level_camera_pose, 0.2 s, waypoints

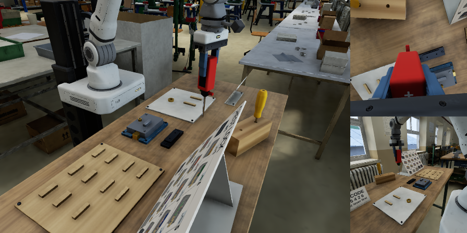R 109 239 679, 0 100 0, -70 0 -71, 42. Base. Camera 490, 1 52 86, 100 -2 0
R527560420500600500430500429042 B500500500

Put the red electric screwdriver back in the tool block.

R543560413501600499423500436030
